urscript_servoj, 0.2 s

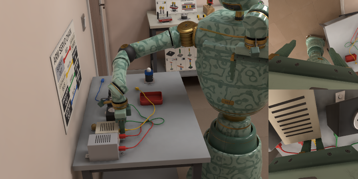R joints 79 54 -78 87 109 -100 118, 536 -350 37, -1 1 -100, -83 -56 0, 15. L joints 145 34 -108 105 161 -109 100, 436 146 347, 0 0 -100, 0 -100 0, 110. Torso joints 260. Base. Camera 1422 345 829, -73 -50 -47, -54 84 -6
servoj([1.3769, 0.9468, -1.3655, 1.5107, 1.9066, -1.7451, 2.0611]) # right
rq_move(220) # right
servoj([2.5296, 0.6019, -1.8909, 1.8352, 2.8116, -1.9001, 1.7377]) # left
rq_move(0) # left
set_torso([0.260])
set_base([0.000, 0.000, 0.0000])

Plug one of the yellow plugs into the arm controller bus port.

servoj([1.3749, 0.9472, -1.3663, 1.5106, 1.9028, -1.7430, 2.0609]) # right
rq_move(255) # right
servoj([2.5295, 0.6005, -1.8910, 1.8338, 2.8121, -1.9004, 1.7377]) # left
set_base([0.000, 0.000, -0.0004])
